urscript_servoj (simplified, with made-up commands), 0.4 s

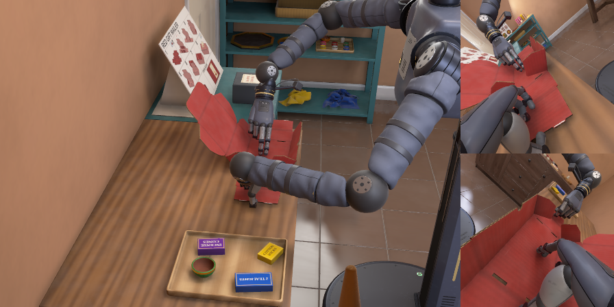R joints 70 41 -101 88 111 -39 -65, 497 -107 815, 6 3 -100, -5 100 2, 96, tips 16 -10 123, 23 105 125, 6 104 125, -10 40 66, -22 39 60. L joints 33 39 -43 81 93 -71 -76, 491 179 802, -1 -14 -99, 3 99 -14, 28, tips 16 -17 107, 16 -76 108, 6 -44 74, -10 -40 66, -21 -39 60. Torso joints 729. Base. Camera 361 1552 1763, 13 -85 -51, -99 -15 0
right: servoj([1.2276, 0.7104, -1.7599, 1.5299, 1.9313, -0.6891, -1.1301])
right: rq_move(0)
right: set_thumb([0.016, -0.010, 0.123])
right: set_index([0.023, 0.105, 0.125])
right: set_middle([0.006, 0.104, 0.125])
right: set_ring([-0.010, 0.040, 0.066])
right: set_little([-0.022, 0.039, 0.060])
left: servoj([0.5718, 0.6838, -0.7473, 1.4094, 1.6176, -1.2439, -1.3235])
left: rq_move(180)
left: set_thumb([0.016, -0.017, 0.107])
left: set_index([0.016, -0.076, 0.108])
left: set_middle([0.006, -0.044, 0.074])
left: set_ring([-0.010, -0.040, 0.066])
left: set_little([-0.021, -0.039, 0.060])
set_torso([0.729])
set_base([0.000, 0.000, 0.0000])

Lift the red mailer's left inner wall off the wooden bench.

right: servoj([1.2179, 0.7036, -1.7672, 1.5147, 1.9275, -0.6865, -1.1308])
right: rq_move(32)
right: set_thumb([0.019, -0.007, 0.123])
right: set_index([0.024, 0.104, 0.125])
right: set_middle([0.006, 0.101, 0.126])
right: set_little([-0.021, 0.039, 0.060])
left: servoj([0.5527, 0.6910, -0.6951, 1.3937, 1.7349, -1.2603, -1.3904])
left: rq_move(183)
left: set_thumb([0.016, -0.018, 0.106])
left: set_middle([0.006, -0.043, 0.074])
left: set_ring([-0.010, -0.040, 0.067])
